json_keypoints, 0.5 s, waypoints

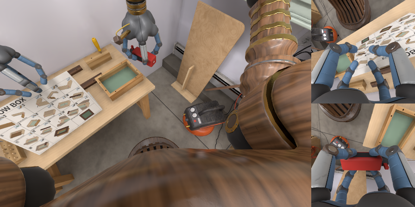R 517 -71 353, -1 -1 -100, 100 -5 -1, 56, tips 0 -38 177, 37 -1 178, 0 39 177, -38 1 177. L 481 398 334, -26 -22 -94, -66 75 1, 50, tips 0 35 179, 35 0 179, 0 -34 178, -34 0 178. Base. Camera 96 -14 744, 40 -11 -91, -26 -97 0
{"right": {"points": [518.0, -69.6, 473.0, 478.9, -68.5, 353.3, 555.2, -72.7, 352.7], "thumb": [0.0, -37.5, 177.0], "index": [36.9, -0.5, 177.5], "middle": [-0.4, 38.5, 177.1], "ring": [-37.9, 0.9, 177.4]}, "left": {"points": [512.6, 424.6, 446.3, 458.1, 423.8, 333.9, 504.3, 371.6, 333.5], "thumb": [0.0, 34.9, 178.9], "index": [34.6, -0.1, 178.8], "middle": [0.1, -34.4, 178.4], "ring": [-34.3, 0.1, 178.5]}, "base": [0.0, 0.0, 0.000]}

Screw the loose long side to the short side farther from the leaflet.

{"right": {"points": [517.5, -69.8, 474.2, 486.1, -69.2, 354.4, 547.3, -72.6, 354.0], "thumb": [-4.0, -7.3, 160.9], "index": [-6.1, 21.5, 149.5], "middle": [19.3, -7.6, 145.1], "ring": [8.2, -21.1, 146.3]}, "left": {"points": [511.9, 424.4, 446.7, 457.6, 423.6, 334.1, 504.0, 371.2, 333.8], "thumb": [0.0, 34.3, 178.3], "index": [34.9, -0.1, 178.8], "middle": [0.1, -34.8, 178.6], "ring": [-34.7, 0.1, 178.6]}, "base": [-1.6, -15.4, -0.200]}
